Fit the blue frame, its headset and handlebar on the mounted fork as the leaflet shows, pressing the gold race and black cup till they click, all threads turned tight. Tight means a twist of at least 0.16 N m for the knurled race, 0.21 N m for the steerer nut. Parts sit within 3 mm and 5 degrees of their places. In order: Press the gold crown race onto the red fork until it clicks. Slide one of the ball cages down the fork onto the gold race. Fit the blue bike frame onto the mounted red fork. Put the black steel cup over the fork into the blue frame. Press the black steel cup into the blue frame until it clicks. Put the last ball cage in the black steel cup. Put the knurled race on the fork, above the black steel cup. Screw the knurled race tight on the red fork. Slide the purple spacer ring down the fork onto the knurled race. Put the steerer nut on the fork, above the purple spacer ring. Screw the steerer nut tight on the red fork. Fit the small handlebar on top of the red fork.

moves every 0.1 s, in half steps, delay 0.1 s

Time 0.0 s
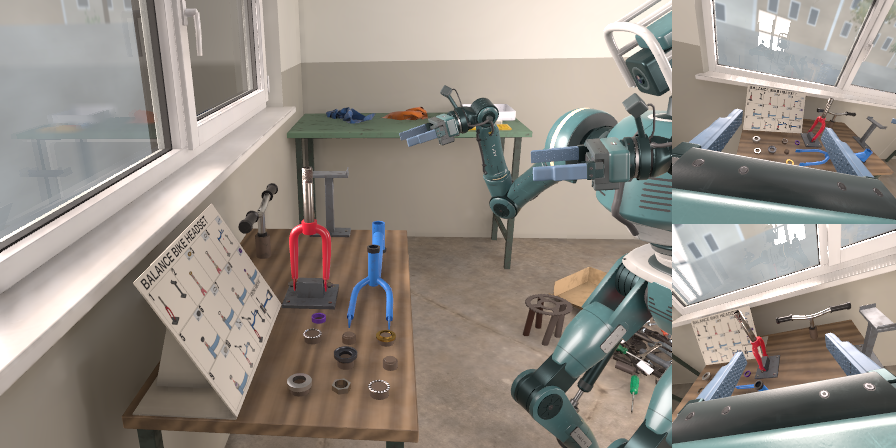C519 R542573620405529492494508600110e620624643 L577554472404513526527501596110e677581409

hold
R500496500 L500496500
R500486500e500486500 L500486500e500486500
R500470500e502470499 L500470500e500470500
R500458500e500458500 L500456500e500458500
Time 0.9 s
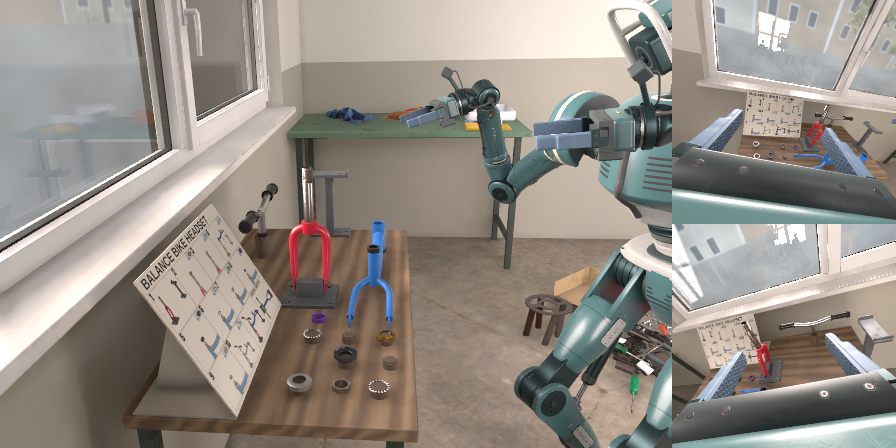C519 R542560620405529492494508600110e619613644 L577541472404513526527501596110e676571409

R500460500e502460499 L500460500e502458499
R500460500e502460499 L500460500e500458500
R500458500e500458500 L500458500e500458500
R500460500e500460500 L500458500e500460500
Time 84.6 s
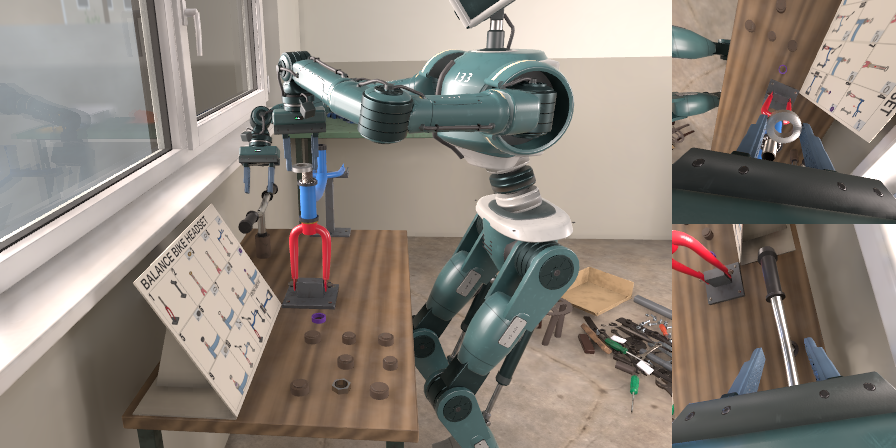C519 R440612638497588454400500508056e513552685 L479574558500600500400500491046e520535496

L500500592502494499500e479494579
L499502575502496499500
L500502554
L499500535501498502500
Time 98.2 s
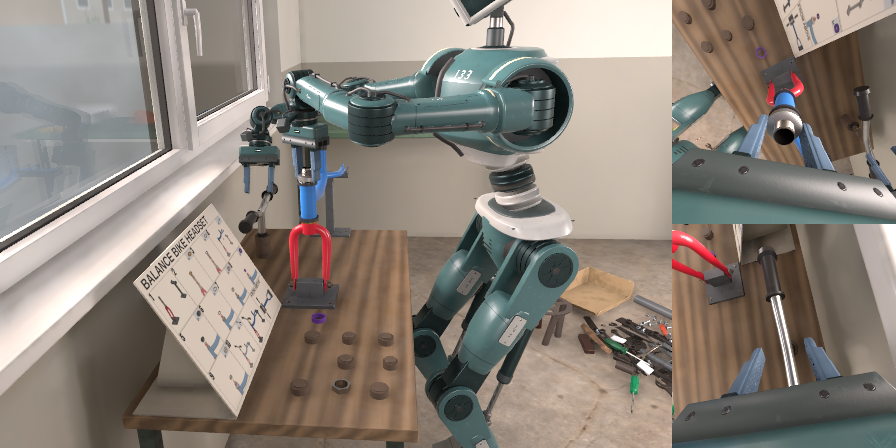C519 R440612638497588453400501508056e513551685 L481586575501600500432501574045e516541508

L500498496504620505500
L500498496504620505500
L501498497505620502500
L501498497505616502500e502498493
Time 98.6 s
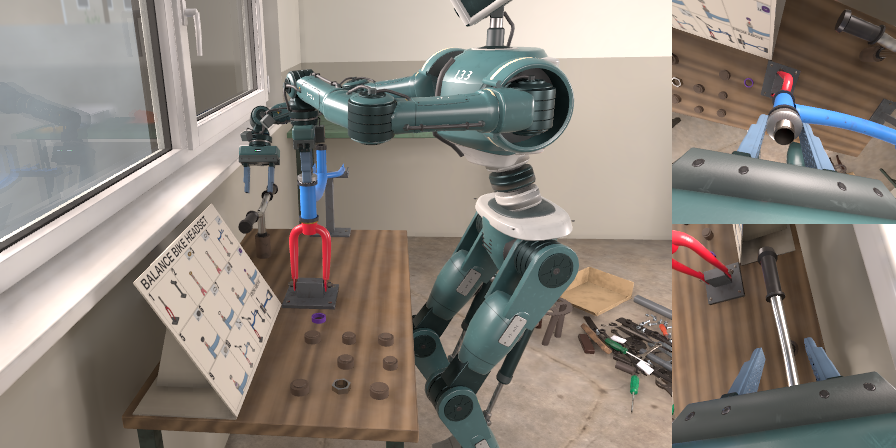C519 R440612638497588453400500508056e513551685 L481586575501600499512501599045e516540509

L501498497505604502500
L502498499504588500500
L502498499503552501500
L502498499502520499500
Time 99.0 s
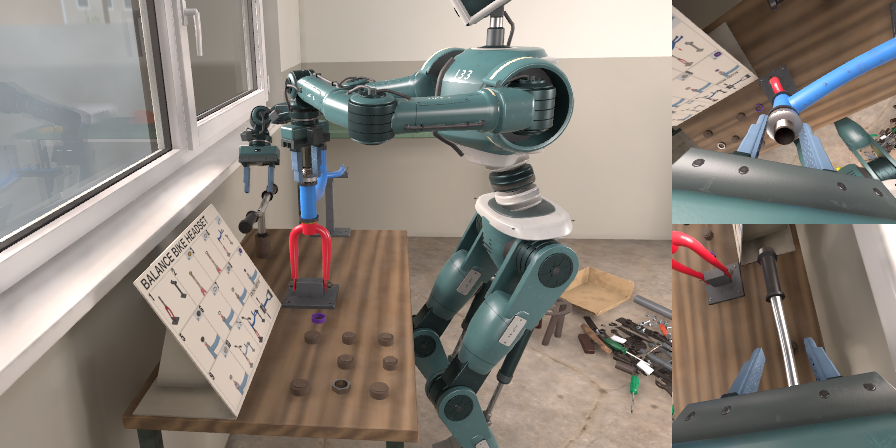C519 R440612638497588454400500508056e513551685 L481586574500600499576501565045e516540508

hold
hold
L502498499502500499511
hold
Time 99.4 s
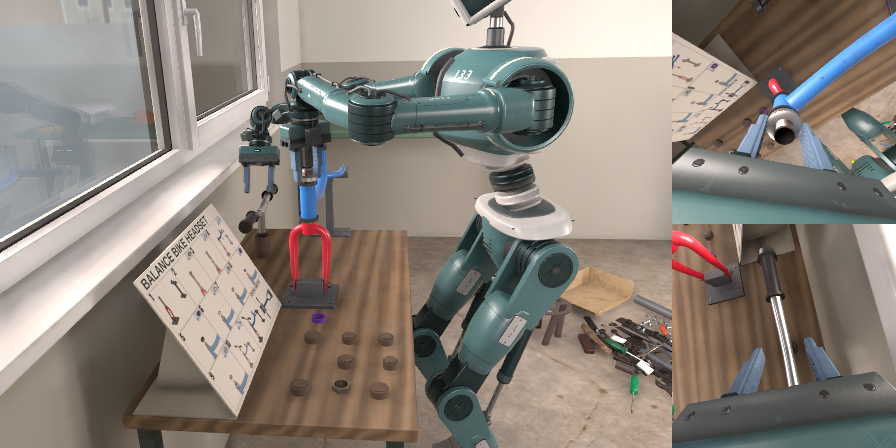C519 R440612638497588454400500508056e513551685 L481586574500600499581501558045e516540508

hold
hold
L498500501499496498500
L500500500499468498500
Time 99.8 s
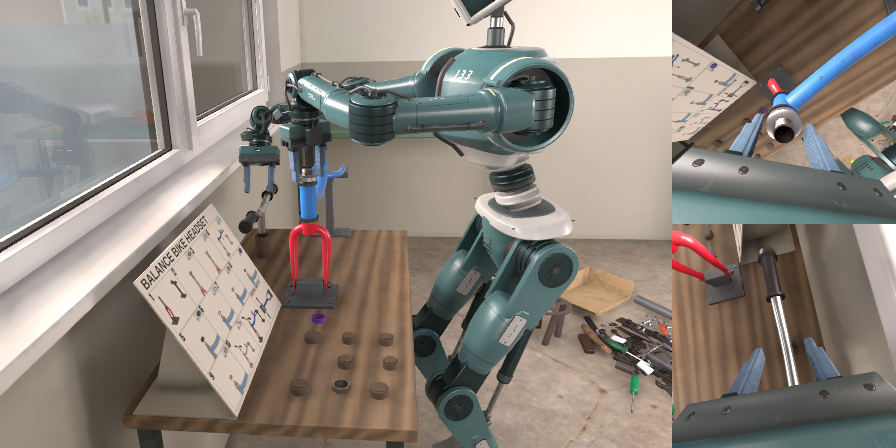C519 R440612638497588454400500508056e513551685 L481586574500600500581500558056e516540508

L500500500499434498500
L500500500499406498500e499494498
L500500500499392496500
L500500500497384497500
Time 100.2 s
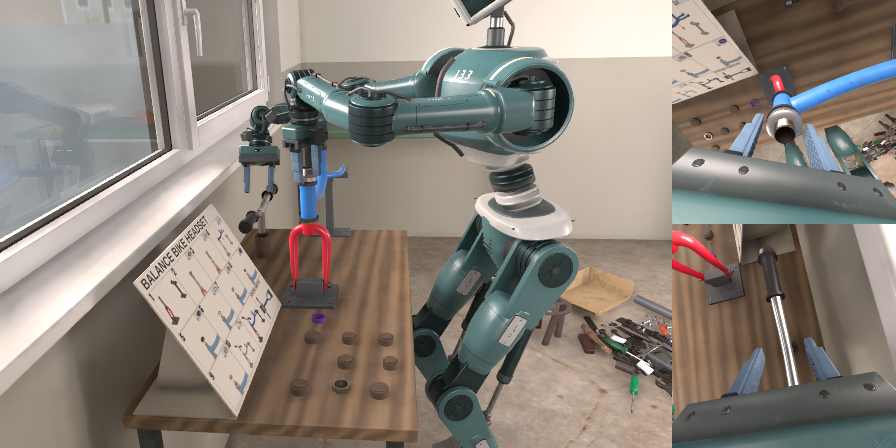C519 R440612638497588454400500508056e513551685 L481586574501600500550499586056e516540508

L500500500497382497500
L500500500499382496500
L500500500499382496500
L500500500497382497500e500496500
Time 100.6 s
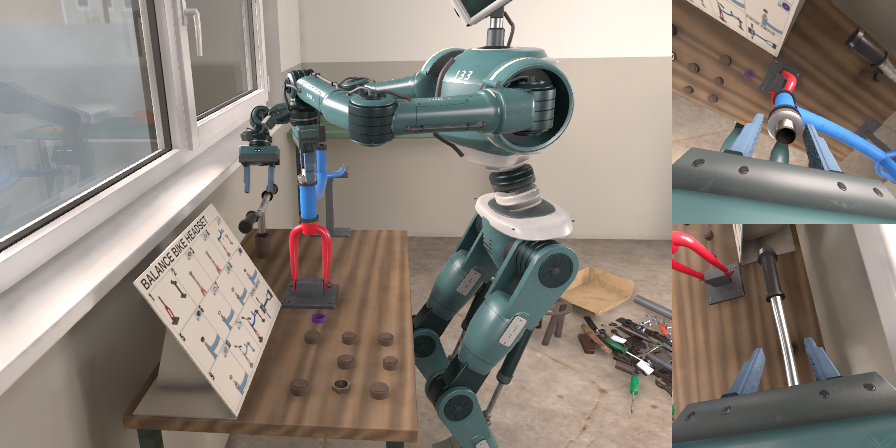C519 R440612638497588454400500508056e513551685 L481586574501600501468500595056e516540508

L501500502497384497500
L500498500499382496500
L500500500499382496500
L499500498497382497500
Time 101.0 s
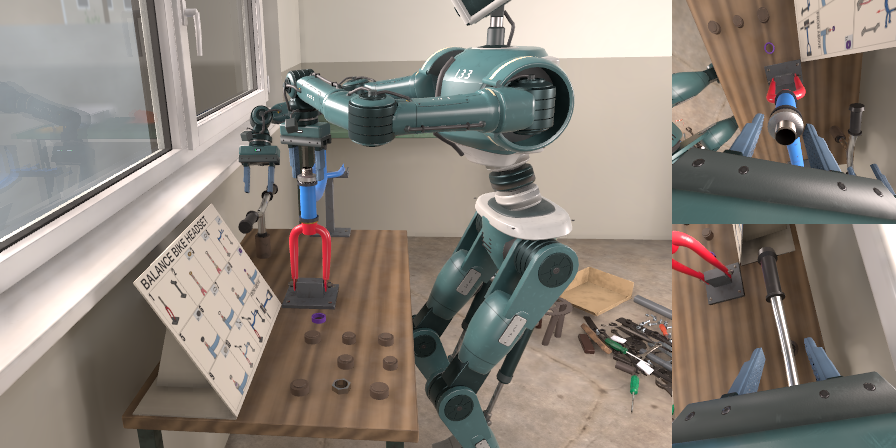C519 R440612638497588454400500508056e513551685 L481586575501600501407501538056e516541508

L500500500497384497500e501496497
L501500502499384496500
L500500500499382496500
L500500500497382497500
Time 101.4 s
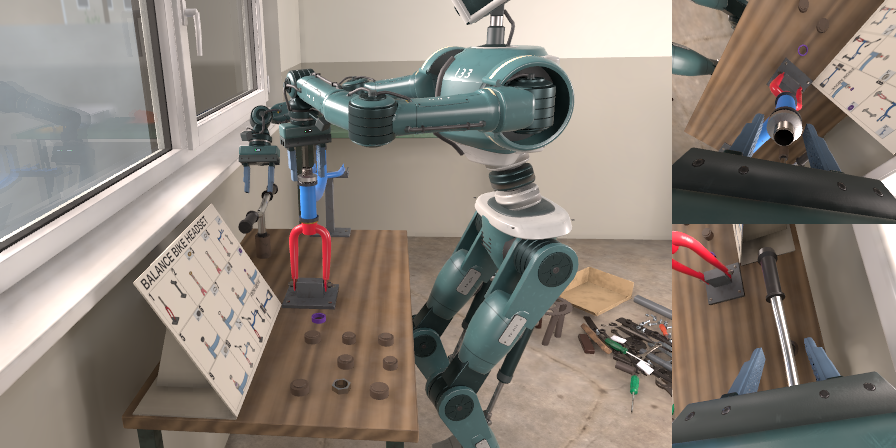C519 R440612638497588454400500508056e513551685 L481586575501600501411501455056e516541508

L500498500497382497500e500498500
L500500500499382496500
L499500498499382496500
L500500500499382496500
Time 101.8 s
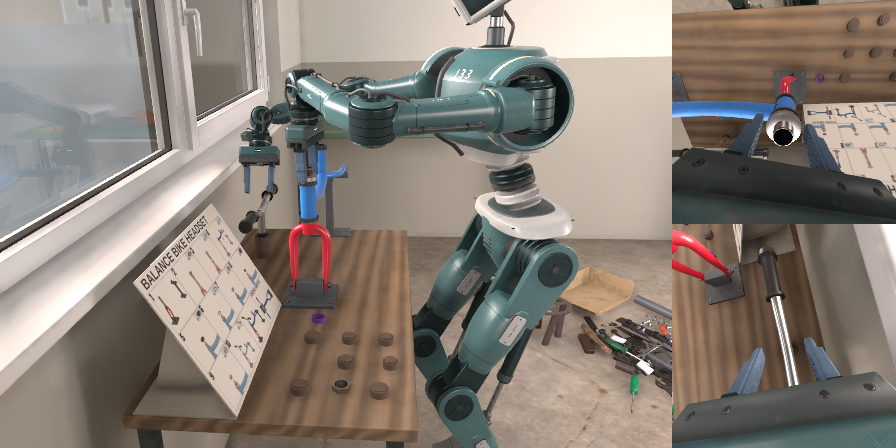C519 R440612638497588454400500508056e513551685 L481586575500600501477501403056e516541508

L500500500499382496500e500500500
L500500500499382496500
L500500500497382497500
L500500500496384495500e499498503
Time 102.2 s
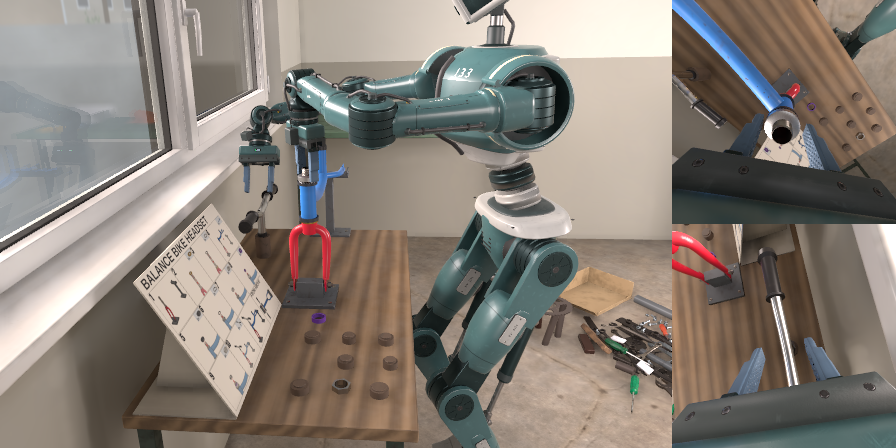C519 R440612638497588454400500508056e513551685 L481586574500600501558501419056e516542508

L500500500499386496500
L500498500499396496500
L500498500499414498500
L500500500499450498500
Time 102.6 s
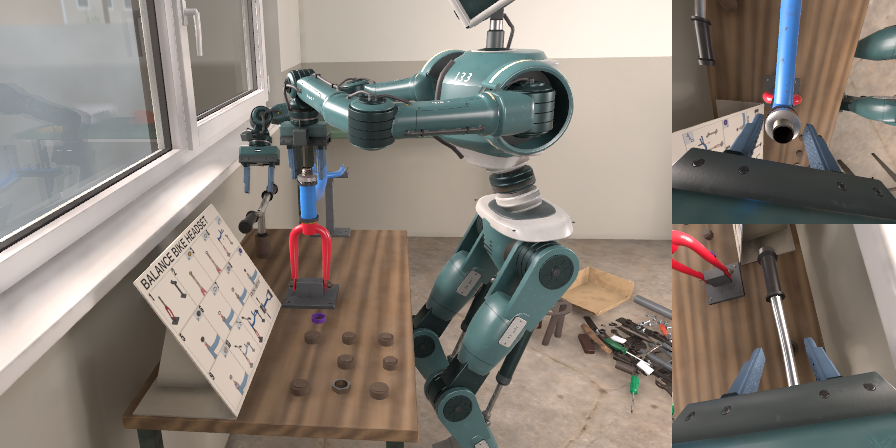C519 R440612638497588454400500508056e513552685 L481586574501600501599499487056e516542508

L500500500500482500500
hold
L500500500500500500500
L500500500500500500460
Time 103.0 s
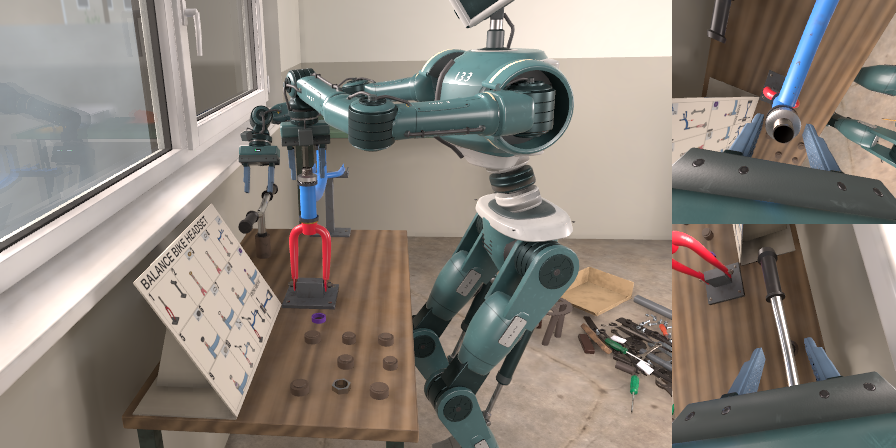C519 R440612638497588454400500508056e513552685 L481586574501600501600499509056e516542508

L500500500500500500460
L500500500500500500460
L503500501499500498460
L502500499499500498490
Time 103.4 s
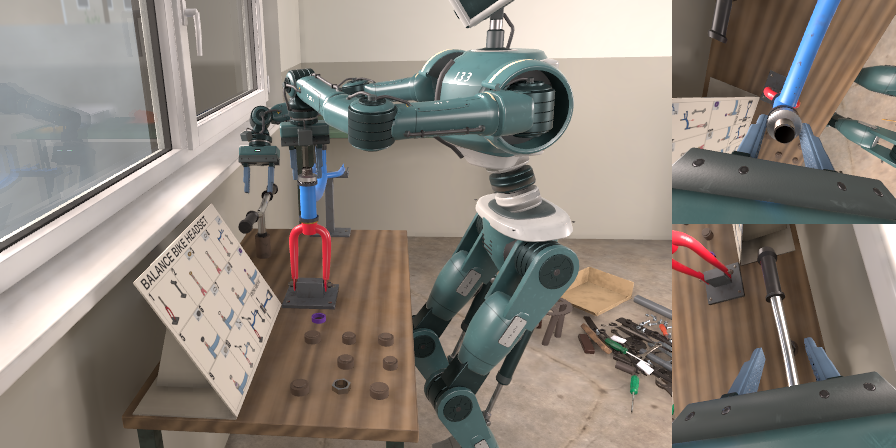C519 R440612638497588454400500508056e513552685 L480586574500600501600500510045e516542508

L502500499500500500490
L502500499500500500490
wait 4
L503500501500534500500
L503500501500570500500
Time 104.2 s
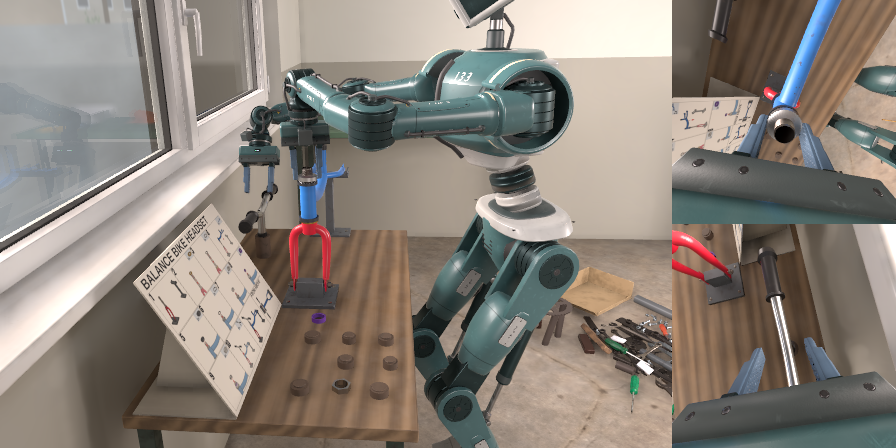C519 R440612638497588454400500508056e513552685 L480586574500600501600500508045e516542508

L503500501501596502500
L504500500503612501500e500498500
L504500500503620503500
L504500500503620503500
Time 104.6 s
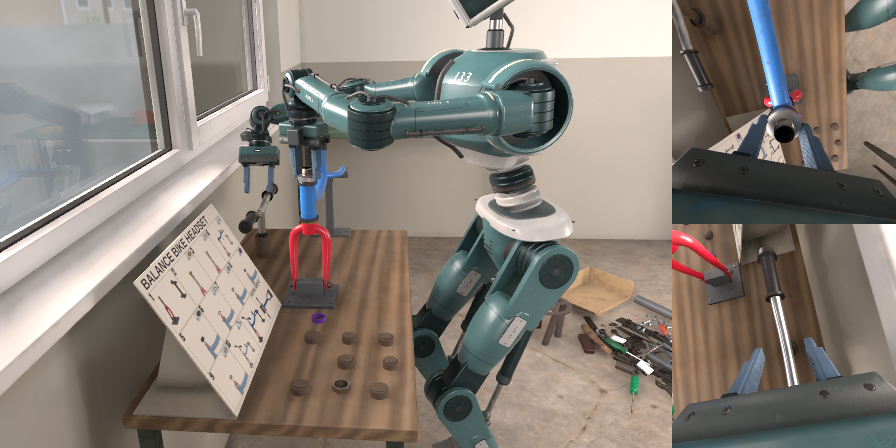C519 R440612638497588453400501508056e513552685 L480586574502600500580499440045e516542509

L504500500503620503500e500492496
L506500498503620503500
L506500498505620502500
L506500498504620500500
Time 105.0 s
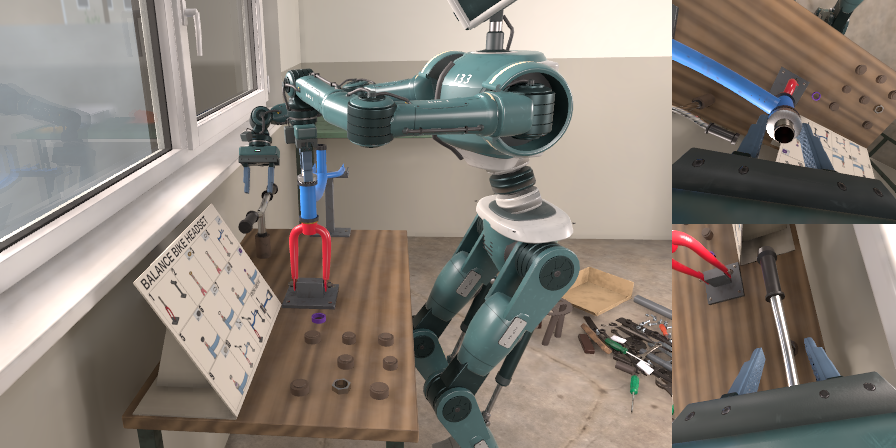C519 R440612638497588453400500508056e513553685 L480586575501600499507499400045e516541509

L506500498503620501500e500496496
L505500496503620501500
L505500496502620499500
L505500496502620499500
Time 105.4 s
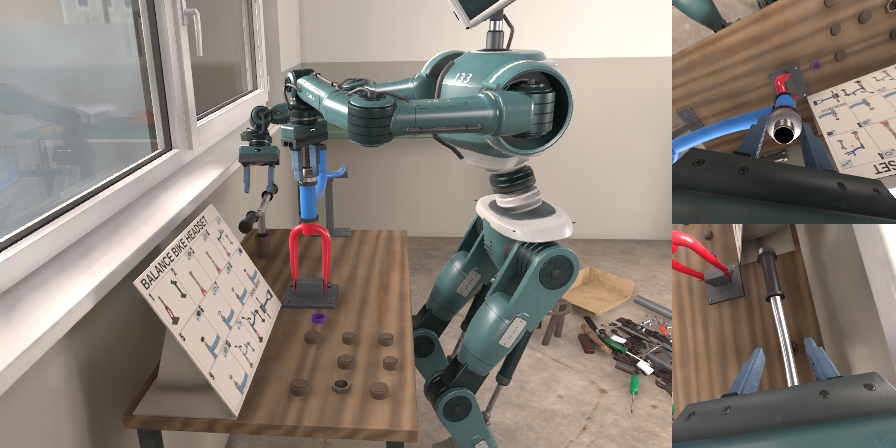C519 R440612638497588453400500508056e513552685 L480586575500600499429499430045e516541509

L505500496502618499500e500496496
L505500496503620501500
L502500495503620501500
L502500495501620502500
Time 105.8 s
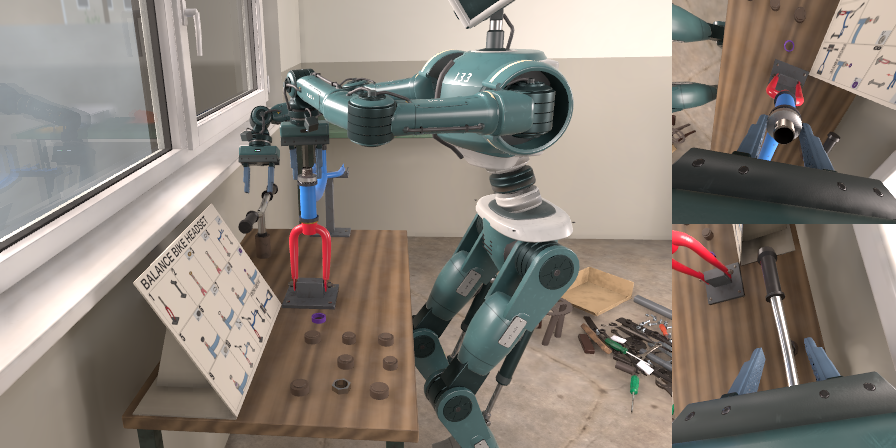C519 R440612638497588453400501508056e513552685 L480586575500600500400500507045e516541509

L502500495501620502500e500494496
L502500495501620504500
L500500496503620503500
L500500496503620503500
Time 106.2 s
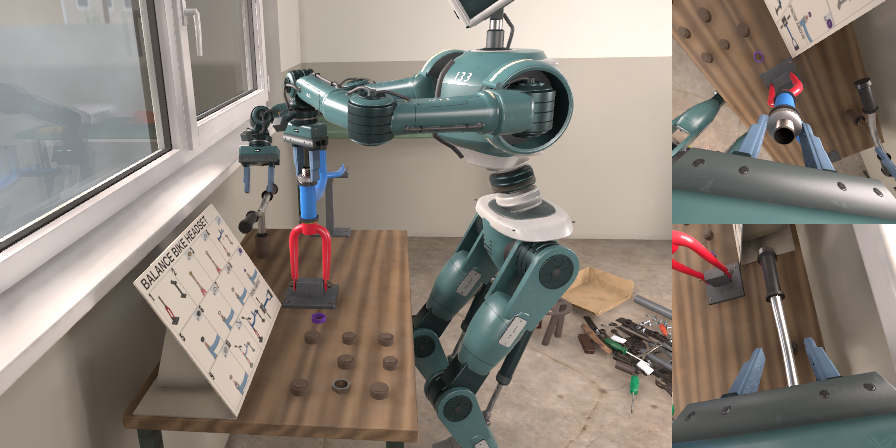C519 R440612638497588453400500508056e513552685 L481586575501600499441501580045e516540509

L501500497503620503500e502498493
L501500497503620503500
L501500497505618502500
L501500497505618502500
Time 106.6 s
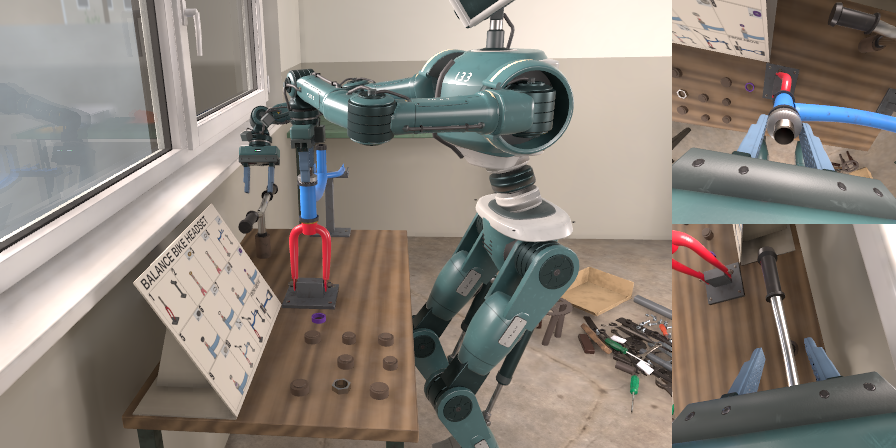C519 R440612638497588453400500508056e513552685 L481586575500600498522502597045e516540509

L501500497504606500500e502500493
L502500499504586499500
L502500499504552499500
hold
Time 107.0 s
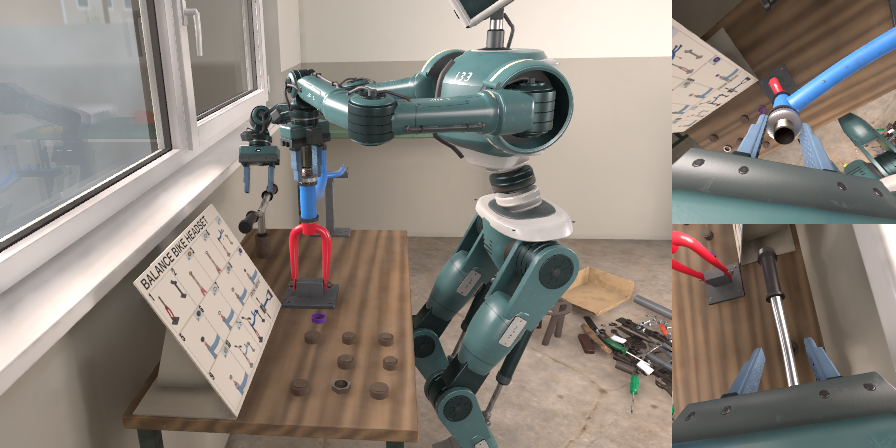C519 R440612638497588453400500508056e513552685 L481586574500600499579501561045e516540509

hold
hold
L502500499501502497512
hold
hold
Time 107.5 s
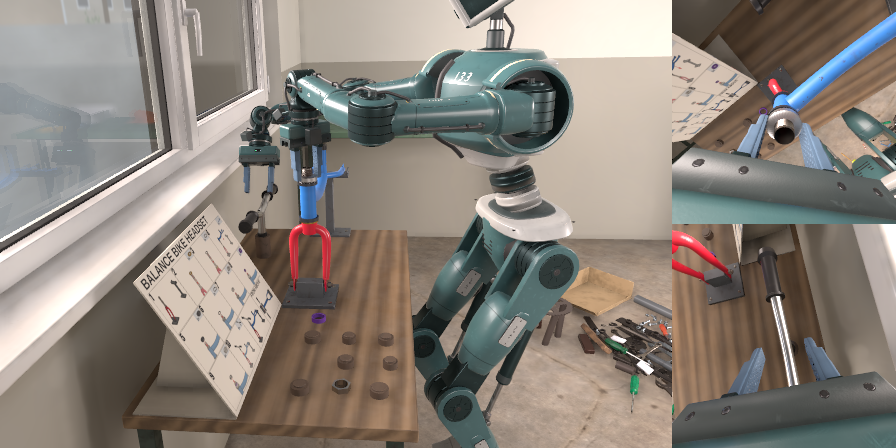C519 R440612638497588454400500508056e513552685 L481586574500600499582501558045e516540508

hold
L500500500500482500500
L500500500499450498500
L500500500499418498500e499496498
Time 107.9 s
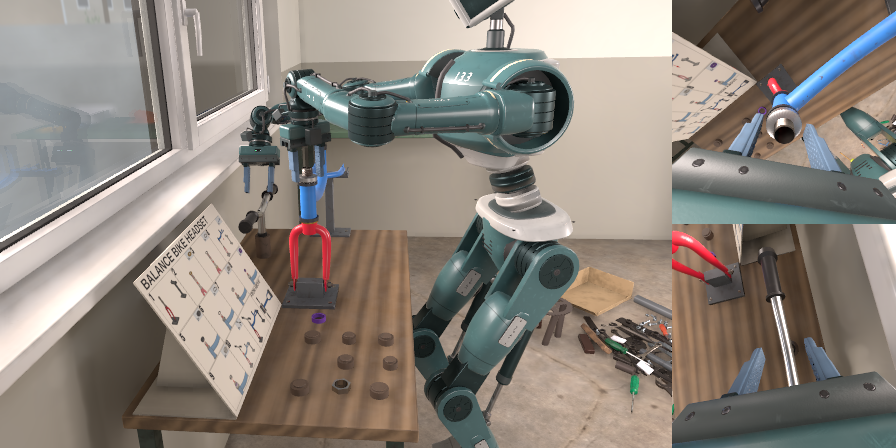C519 R440612638497588454400500508056e513552685 L481586574500600499579500561057e516541508

L500500500499398498500
L500500500497386497500
L500500500497382497500
L500500500499382496500e498496501
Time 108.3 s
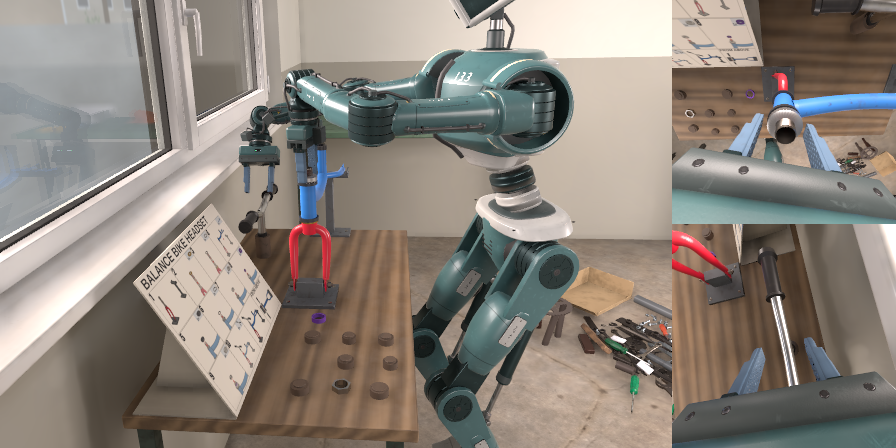C519 R440612638497588454400500508056e513552685 L481586574501600500521500598057e516541508

L500500500499382496500
L500500500497384497500
L500500500497384497500
L500500500497382497500
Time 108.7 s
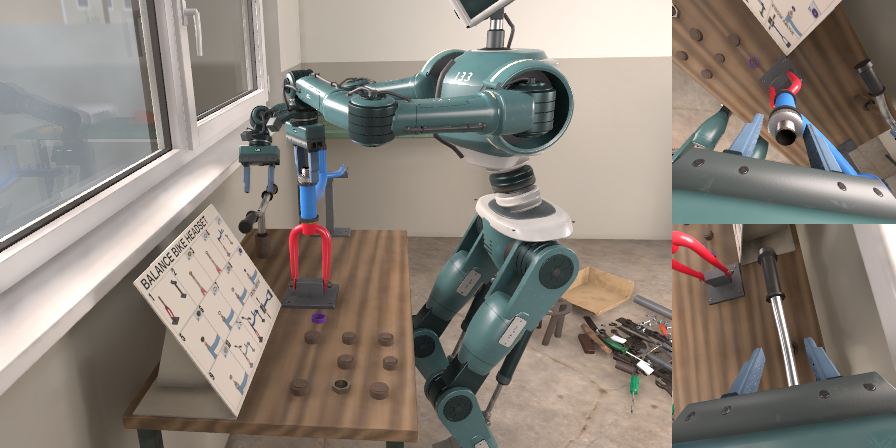C519 R440612638497588454400500508056e513552685 L481586574502600500440501580057e516540508

L500500500497380497500
L500500500497382499500e500496496
L500500500497384499500
L500500500499382496500
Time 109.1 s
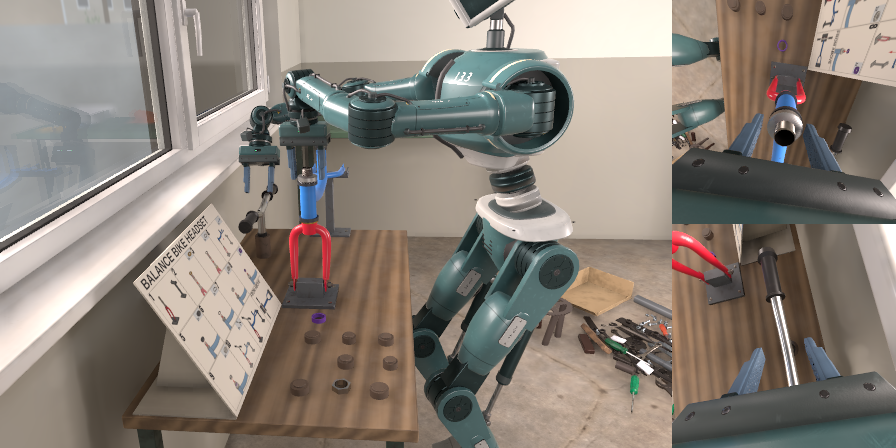C519 R440612638497588454400500508056e513552685 L481586574501600501400501506057e516541508

L500500500499382496500
L500500500497384497500
L500500500497382497500e500496500
L500500500499380496500
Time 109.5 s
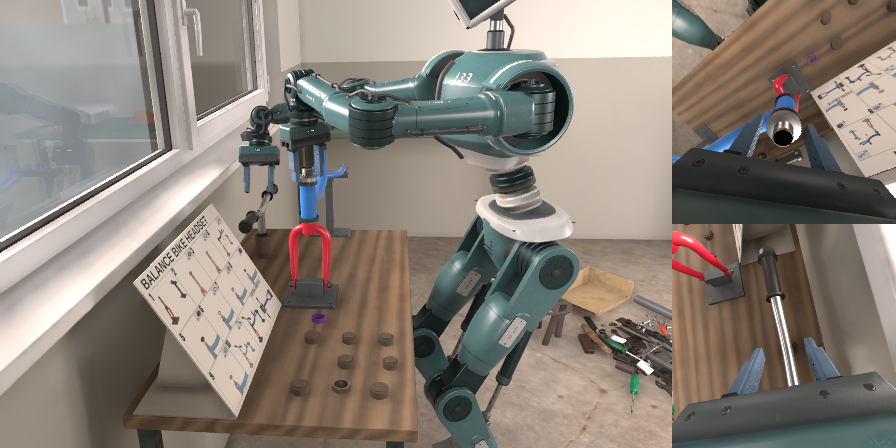C519 R440612638497588454400500508056e513552685 L481586574501600501429501429057e516542508

L499500498499382496500
L499502498497382497500
L500500500497382497500
L501500502499382496500e500500500
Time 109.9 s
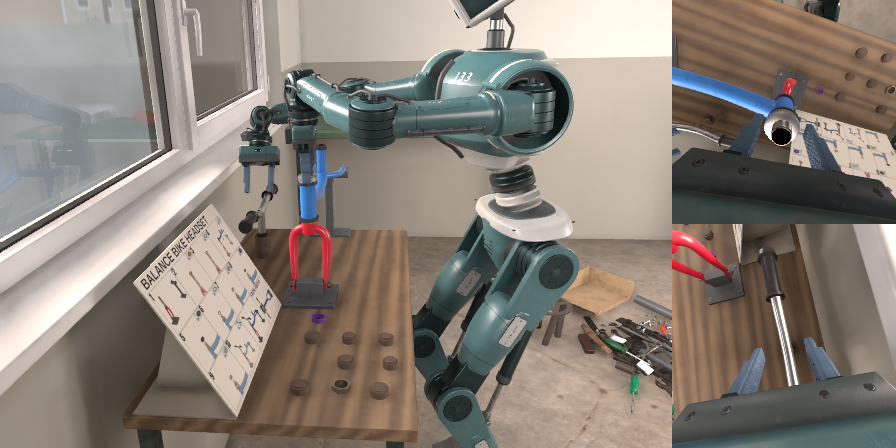C519 R440612638497588454400500508056e513552685 L481586574501600501509500400057e516542508

L500500500499384496500
L499500498497382497500
L500500500497382497500e500500500
L501500502497390497500
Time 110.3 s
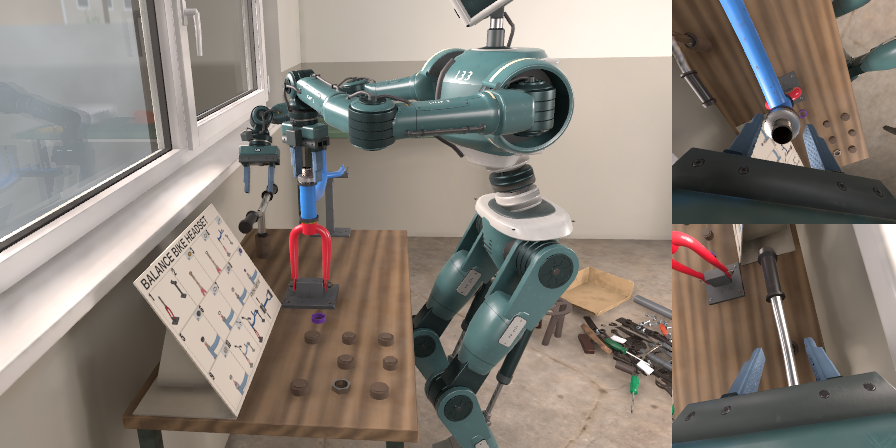C519 R440612638497588454400500508056e513552685 L481586574501600500581500441057e516542508

L500500500499404498500
L500498500499432498500
L500500500499468498500
L500500500
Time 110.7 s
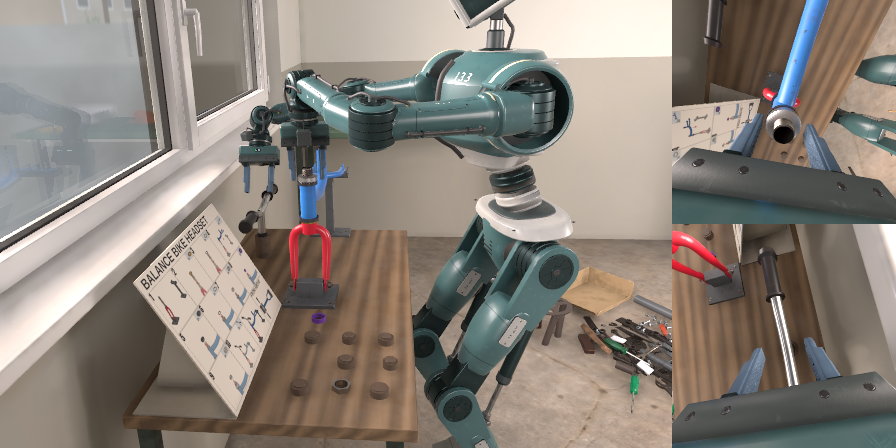C519 R440612638497588454400500508056e513552685 L481586574501600501600499505057e516543508

hold
hold
L500500500501500502460
L500500500501500502460
L500500500500500500460
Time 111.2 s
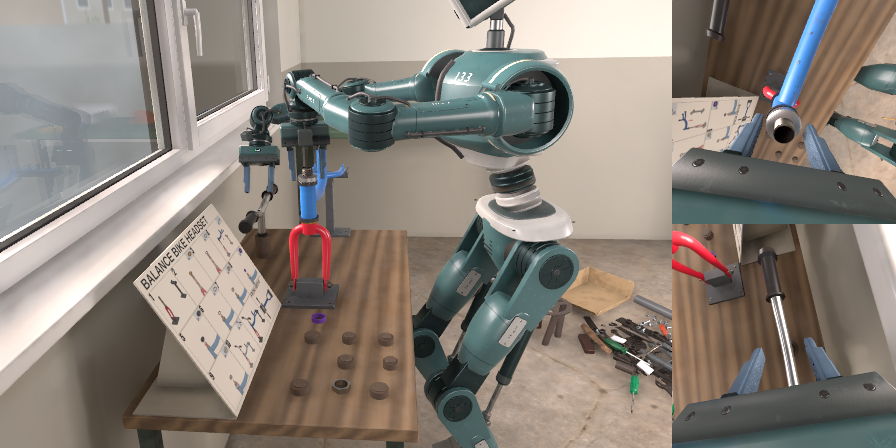C519 R440612638497588454400500508056e513552685 L481586574501600501600499509055e516543508

L500500500499500498460
L502500499499500498490
L502500499499500498490
L502500499499500498490
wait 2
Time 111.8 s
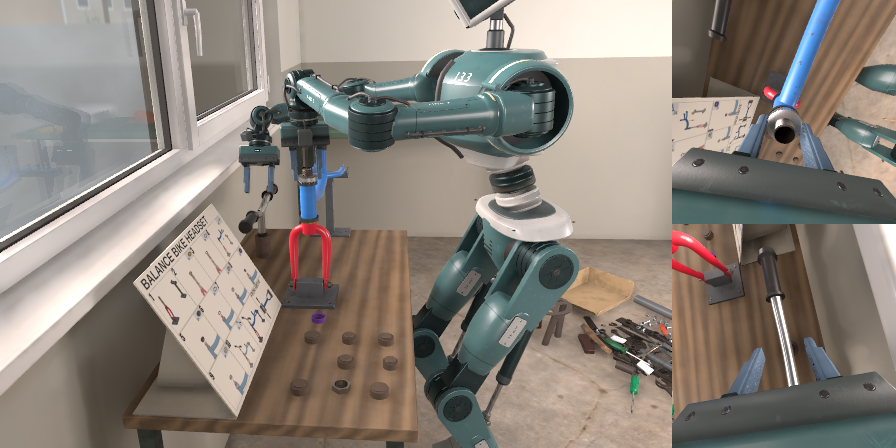C519 R440612638497588454400500508056e513552685 L480586574500600501600500509045e516543508

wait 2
L502500499500534500500
L502500499500570500500e500492500
L502500499500596500500
L503500501503610501500
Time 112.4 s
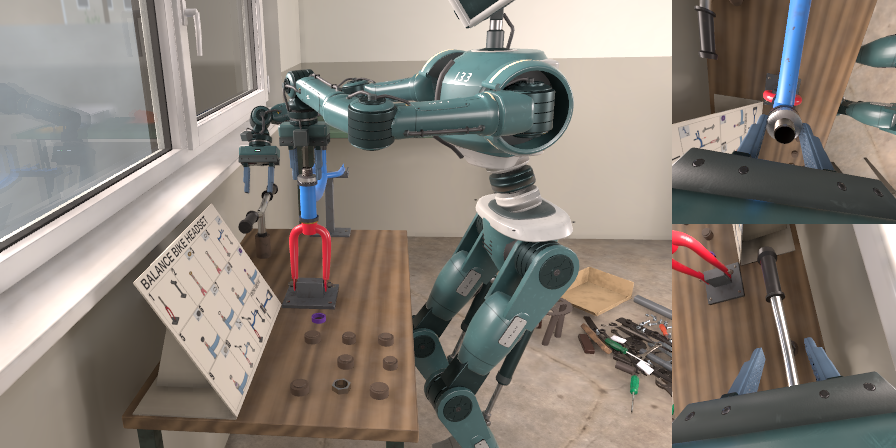C519 R440612638497588454400500508056e513552685 L480586574501600500597499478045e516542508

L504500500503618503500
L504500500503620503500e500494496
L504500499503620503500
L506498498503620501500
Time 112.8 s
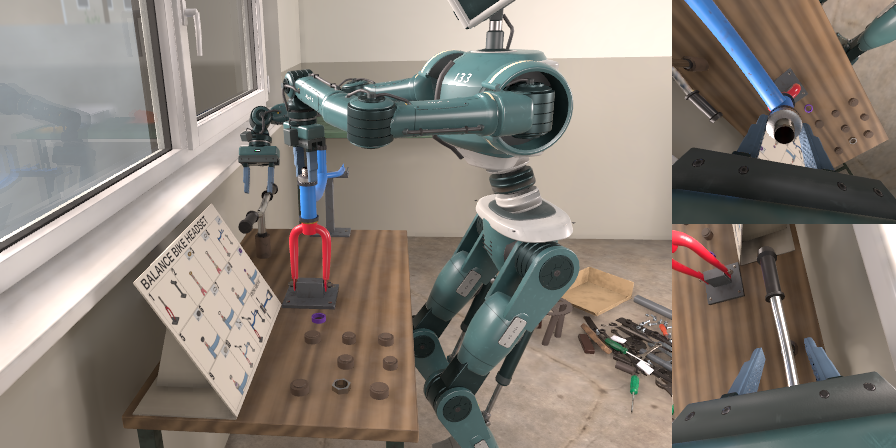C519 R440612638497588453400501508056e513552685 L480586574501600499548499412045e516541509

L506498498503620501500
L506498498504620500500e500494496
L505498496504620500500
L505498496504618500500
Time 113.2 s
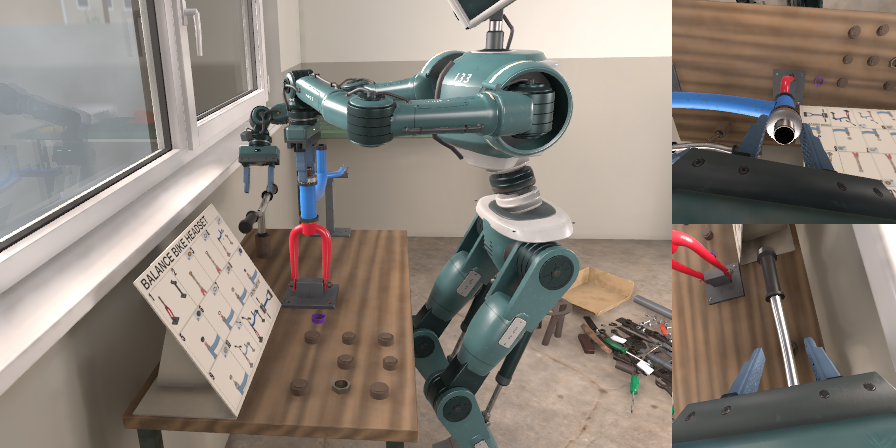C519 R440612638497588453400500508056e513552685 L480586575500600499465499406045e516541509

L505498496503618501500
L504498494502620499500
L504498494502620499500e500494496
L504498494503620501500
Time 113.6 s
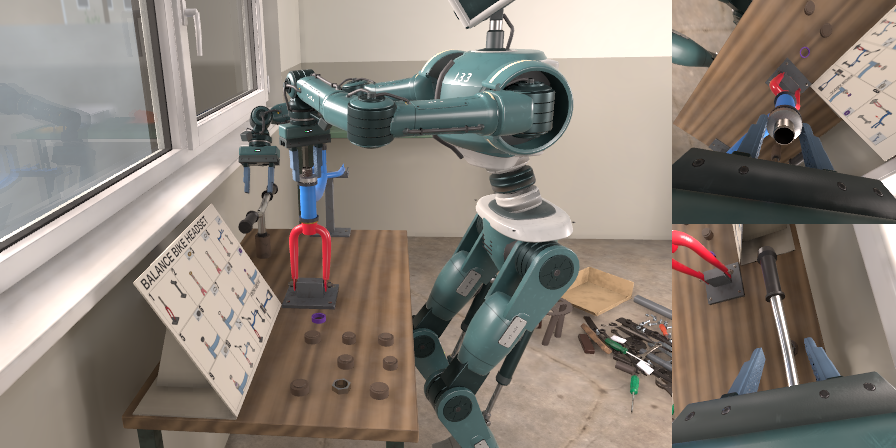C519 R440612638497588453400501508056e513552685 L480586575500600499406500466045e516541509

L503498492503618501500
L502498493501620502500
L502498493501620502500e500494496
L502498493501618504500
